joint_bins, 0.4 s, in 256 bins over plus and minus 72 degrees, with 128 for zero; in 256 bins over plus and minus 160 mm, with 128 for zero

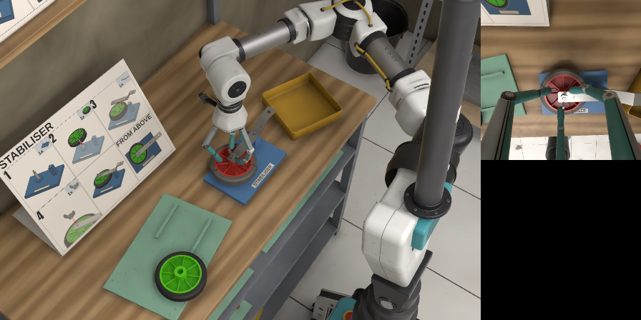R joints 105 35 -93 99 -84 90 8, 522 -63 889, 0 0 -100, -57 -82 0, 44, tips 0 -29 200, 25 12 199, -24 14 200. Torso joints 251. Camera -55 761 2287, 32 -48 -82, -83 -55 0

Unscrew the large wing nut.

128 132 128 133 128 128 130 76 128 128 128 127 129 129 128 128 128 128
